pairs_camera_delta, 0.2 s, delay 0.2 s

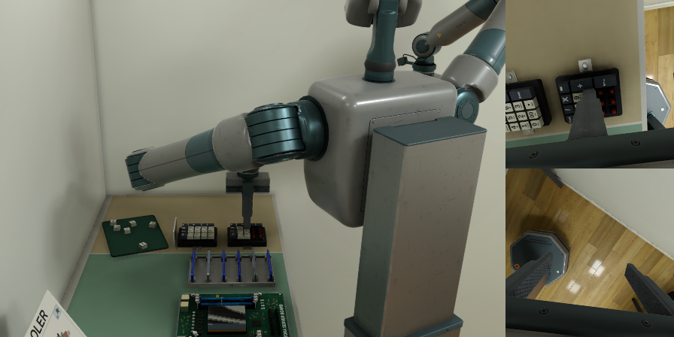R 507 -125 1828, -2 93 38, 89 -15 43, 128. L -18 171 1804, -2 92 39, 100 0 5, 0. Base. Camera 889, 2 -93 -38

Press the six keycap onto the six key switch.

R: position x=-1 y=-1 z=+3 rotation rx=+0.0 ry=+0.0 rz=+0.0 | L: position x=-12 y=-15 z=-4 rotation rx=-0.4 ry=-2.7 rz=-1.3 grip=+28 | base forward=+0 left=+0 turn_left=-0.1
